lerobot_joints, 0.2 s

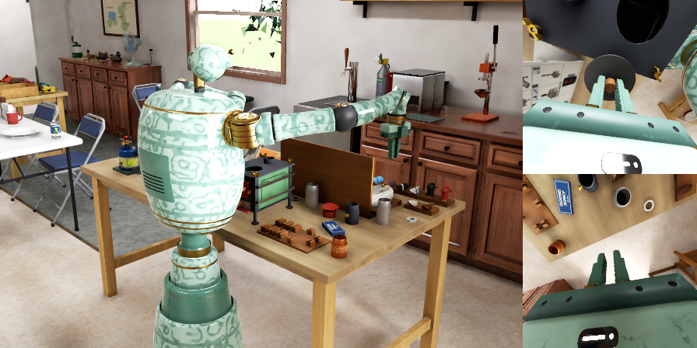R joints 106 47 -97 47 134 -117 141, 571 -478 319, 0 0 -100, 98 -20 0, 14. L joints 104 42 -98 128 -118 102 -26, 357 149 255, 0 0 -100, -98 -19 0, 19. Torso joints 379. Base. Camera -1141 -1494 872, 67 67 -31, 71 -71 0
{"right_j1.pos": 105.7, "right_j2.pos": 46.9, "right_j3.pos": -97.0, "right_j4.pos": 47.0, "right_j5.pos": 134.3, "right_j6.pos": -117.2, "right_j7.pos": 141.1, "right_grip.pos": 13, "left_j1.pos": 103.5, "left_j2.pos": 42.4, "left_j3.pos": -98.4, "left_j4.pos": 127.5, "left_j5.pos": -118.2, "left_j6.pos": 101.7, "left_j7.pos": -26.1, "left_grip.pos": 17, "t1.pos": 378.8, "forward.pos": 0.0, "left.pos": 0.0, "turn_left.pos": 0.0}

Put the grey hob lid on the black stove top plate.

{"right_j1.pos": 105.7, "right_j2.pos": 46.9, "right_j3.pos": -97.0, "right_j4.pos": 47.2, "right_j5.pos": 134.4, "right_j6.pos": -117.2, "right_j7.pos": 141.1, "right_grip.pos": 13, "left_j1.pos": 102.3, "left_j2.pos": 32.7, "left_j3.pos": -96.8, "left_j4.pos": 124.6, "left_j5.pos": -118.4, "left_j6.pos": 101.2, "left_j7.pos": -22.9, "left_grip.pos": 0, "t1.pos": 378.8, "forward.pos": -0.1, "left.pos": -0.1, "turn_left.pos": 0.0}
